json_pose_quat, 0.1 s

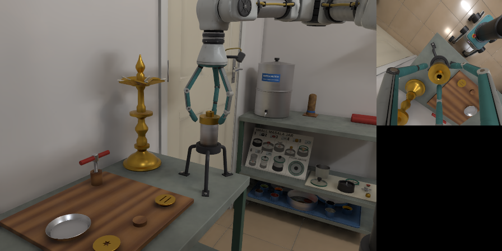R 473 -194 199, 0 0 -100, -24 97 0, 71, tips 0 -42 200, 36 21 199, -36 21 199. Camera 78 528 400, 52 -81 -27, -84 -55 2
{"arm": {"position": [0.473, -0.194, 0.199], "rotation": [0.002, -0.120, 0.993, -0.002], "gripper": 0.071, "thumb": [0.000, -0.042, 0.200], "index": [0.036, 0.021, 0.199], "middle": [-0.036, 0.021, 0.199]}}

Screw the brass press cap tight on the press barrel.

{"arm": {"rotation": [0.002, -0.171, 0.985, -0.001], "middle": [-0.036, 0.021, 0.200]}}
